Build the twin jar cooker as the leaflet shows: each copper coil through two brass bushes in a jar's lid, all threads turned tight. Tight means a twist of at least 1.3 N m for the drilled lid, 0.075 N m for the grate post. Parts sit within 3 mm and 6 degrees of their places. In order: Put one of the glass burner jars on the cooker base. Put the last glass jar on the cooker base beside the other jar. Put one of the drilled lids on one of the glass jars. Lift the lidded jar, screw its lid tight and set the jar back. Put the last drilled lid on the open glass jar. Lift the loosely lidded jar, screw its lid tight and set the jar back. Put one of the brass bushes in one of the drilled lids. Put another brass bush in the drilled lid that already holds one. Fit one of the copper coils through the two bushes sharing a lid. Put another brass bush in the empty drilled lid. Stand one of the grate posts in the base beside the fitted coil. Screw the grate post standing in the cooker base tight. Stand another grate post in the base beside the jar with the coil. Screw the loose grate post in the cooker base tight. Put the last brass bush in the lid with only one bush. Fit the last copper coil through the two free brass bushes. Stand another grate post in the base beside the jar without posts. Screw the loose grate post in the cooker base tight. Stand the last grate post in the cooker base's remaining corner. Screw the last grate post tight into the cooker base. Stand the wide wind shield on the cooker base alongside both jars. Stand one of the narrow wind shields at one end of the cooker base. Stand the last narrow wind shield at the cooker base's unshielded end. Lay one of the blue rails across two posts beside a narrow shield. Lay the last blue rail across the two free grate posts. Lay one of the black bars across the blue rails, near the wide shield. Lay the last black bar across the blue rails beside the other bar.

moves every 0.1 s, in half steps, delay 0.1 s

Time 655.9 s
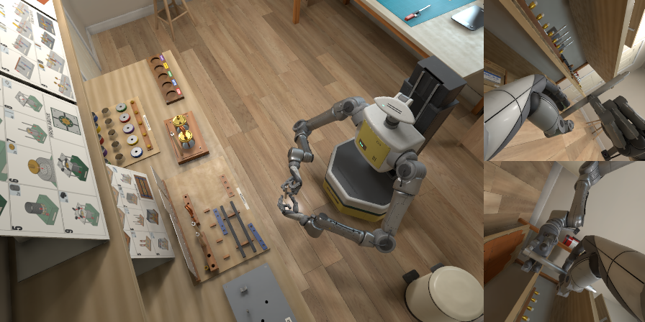C558 R525887433428509431569498428001t518539622i519563623m507548569r489546561e564917561 L527904433484496599599497516029t515472634i525427635m507426636r489457571e646909369

Lt501495500
Lt501495500i500505500m500505500
Lt501496500i500505500m500504500
Lt501496500i500505500m500504500
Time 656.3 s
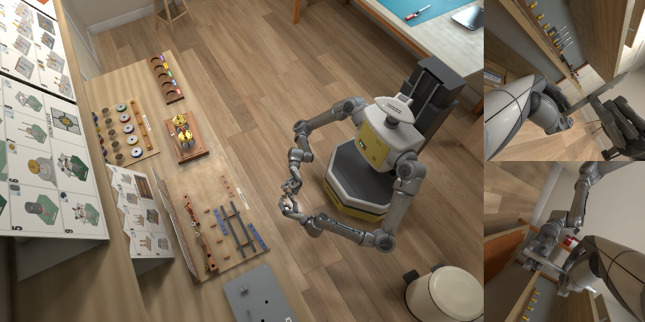C558 R525887433428509431569498428001t518539622i519563623m507548569r489546561e564917561 L527904433484496599599497516016t516466634i525433636m507433635r489457571e646909369

Lt501496500i500505500m500505500
Lt501496500i500506500m500504500
Lt500501500i500501500m500505500
Lt500495498i500502498m500501499
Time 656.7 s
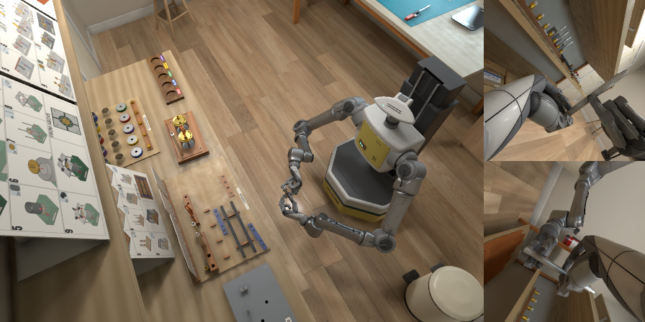C558 R525887433428509431569498428001t518539622i519563623m507548569r489546561e564917561 L527904433484496599599497516010t516464635i526437636m507438636r489457571e646909369

Lt501490497i499504498m500502498r500500497
Lt502486496i499506498m499503498
Lt501488496r500500497
Lt501489497m500505498r500500497
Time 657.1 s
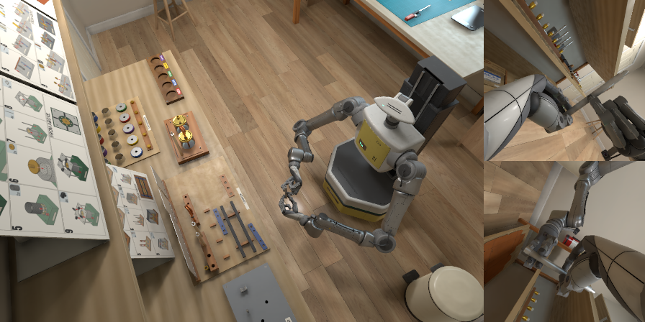C558 R525887433428509431569498428001t518539622i519563623m507548569r489546561e564917561 L527904433484496599599497516008t516462634i526437636m507437635r489457569e646909369

Lt501489497r500500497
Lt501489497m500505498r500500497
hold
Rt501502500 Lt501489497r500499497
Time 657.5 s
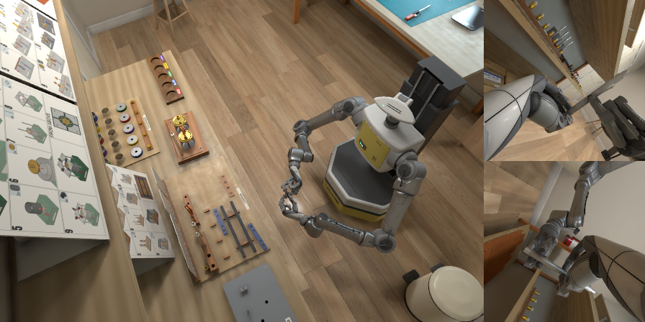C558 R525887433428509431569498428001t518539622i519563623m507548569r489546561e564917561 L527904433484496599599497516008t516462634i526437636m507438635r489457565e646909369

Rt500501500i500499500 Lt501489497r500499497
Rt500499500i500501500 Lt501489497
Lt501489497r500499498
Ri500501500 Lt501489497
Rt500499500i500501500 Lt501489497r500498499
